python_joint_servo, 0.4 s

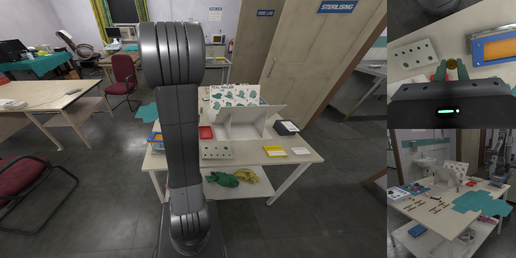R joints -7 21 98 -1 61 -157, 465 -19 182, 0 -1 -100, 27 96 -1, 23. Torso joints 443. Base. Head -4 40. Camera -84 -6 674, 76 -5 -64, -7 -100 0
arm.servo_j([-0.118, 0.365, 1.710, -0.009, 1.064, -2.745])
arm.gripper.move(0.023)
torso.move(0.443)
base.move(0.000, 0.000, 0.000)
head.move(-0.070, 0.700)

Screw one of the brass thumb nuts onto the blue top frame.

arm.servo_j([-0.296, 0.355, 1.714, 0.001, 1.067, -2.908])
arm.gripper.move(0.000)
head.move(-0.068, 0.699)
